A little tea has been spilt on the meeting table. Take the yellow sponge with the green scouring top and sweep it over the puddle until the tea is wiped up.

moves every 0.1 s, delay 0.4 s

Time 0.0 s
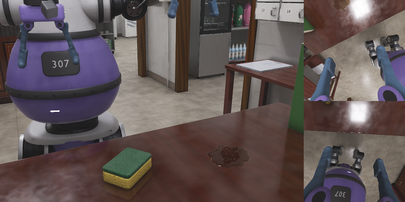C520 R441536410500600500403500477100e362492410 L526512441500600500403500477100e551459517

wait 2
L503500501
L507500501499499501500
L511500502497497502500e503504510
L516501503497496502500e504506514
L519501505496496502500e505509516
L522503505495496503500e507512518
L525505506495495504500e508515519
L526508507495495505500e508519520
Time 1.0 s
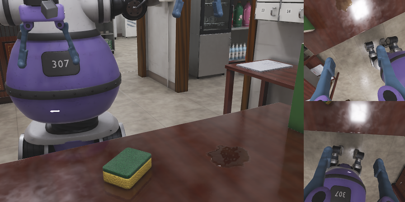C520 R441536410500600500403500477100e362492410 L530512441498600497403497474100e552461519

L526511507494496505500e508523521
L526514506493496506500e509527520
L524518505493496507500e509530518
L520522502493497507500e508532516
L515526499493499508500e508536510
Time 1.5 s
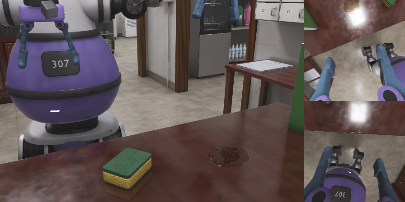C520 R441536410500600500403500477100e362492410 L543515445491599488407487467100e556469529

L510530495493501508500
L504533489493502508500e507541499
L496534483494504508500e506540492
Re500500501 L489534478494506507500e505540486
L482533472494507506500e504539481
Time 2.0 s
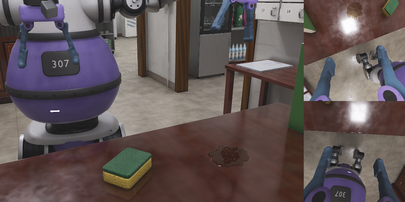C520 R441536411500600500403500477100e362492410 L554529445475593472412466466100e562491539

L474530466494508506500e502535472
L468528463494509505500e500531467
L463524461495510503500e498526462
L459520459496510500500e496520458
L456516459496511498500e494513455
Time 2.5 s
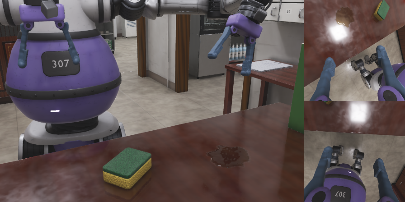C520 R441536411500600500403500477100e362492410 L548546434460585466415452480100e564509533

L455512461496512497500e492507454
L454508463496512495500e491499455
L455505466495512493500e489493455
L458502469495512491500e488489459
L462500472495511490500e486485459
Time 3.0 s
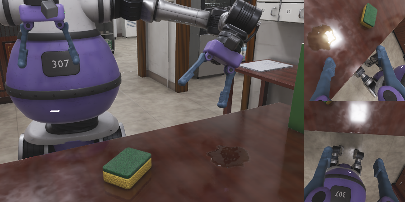C520 R441536410500600500403500477100e362492410 L526557411452582469414449502100e562523510

L466499475495511489500e486481464
L470497478495510488500e485479467
L475496481495509488500e486479473
L480496483495508489500e485479475
L484495485496507489500e486479479
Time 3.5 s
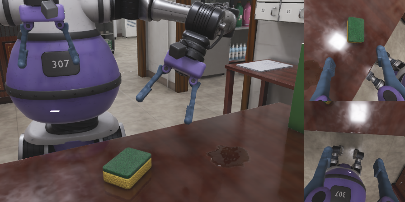C520 R441536410500600500403500477100e362492410 L502559394458586472410465526100e555519486

L488495488496506490500e488482483
L491496490496505491500e489484487
L494495491497504493500e491485490
L495496494498503495500e493488493
L497497496498502496500
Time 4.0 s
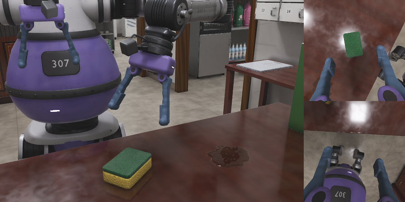C520 R441536411500600500403500477100e362493410 L490557384475592470411490544100e546505469

L499499498
hold
hold
L500501500500500500490
L500504499
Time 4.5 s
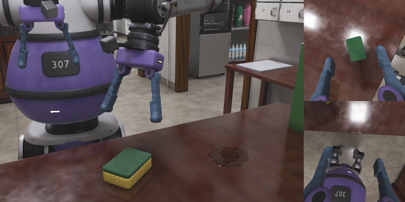C520 R441536410500600500403500477100e362493410 L487555381482593467413500549100e542500465

L499509499
L499516498
L498522498
L498526498
L498527497
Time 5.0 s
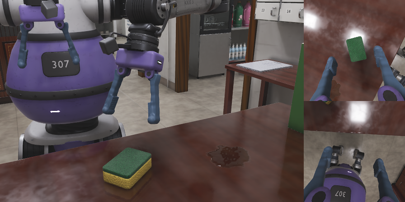C520 R441536410500600500403500477100e362493410 L487556380482593467413500549090e542500465

L499527497e496509496
L499527497
L498525497
L498524498
L499517498
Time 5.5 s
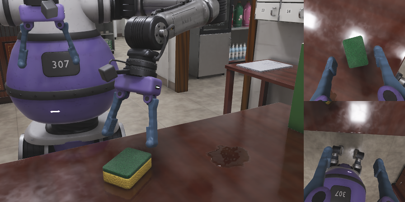C520 R441536411500600500403500477100e362493410 L486569379482593467413500549090e541506463

L499511499
L500505499
hold
hold
L500500500500501500460
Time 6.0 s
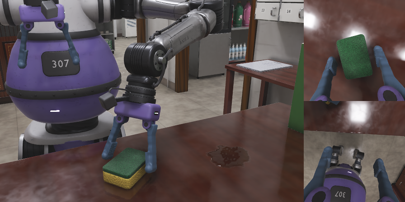C520 R441536411500600500403500477100e362492410 L486582377482593467413500549090e538512461

L500500500500501500460
L500500500500500500460
L500499500500500500467
hold
hold
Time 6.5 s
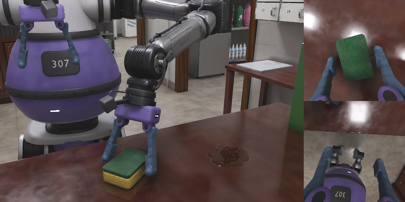C520 R441536410500600500403500477100e362492410 L486582377481593467413500549085e538512461

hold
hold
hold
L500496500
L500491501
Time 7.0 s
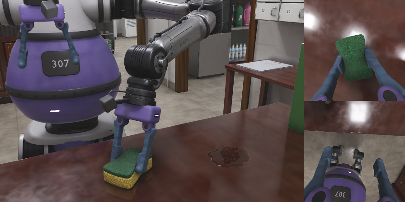C520 R441536410500600500403500477100e362492410 L486582377481593467413500549044e538512461

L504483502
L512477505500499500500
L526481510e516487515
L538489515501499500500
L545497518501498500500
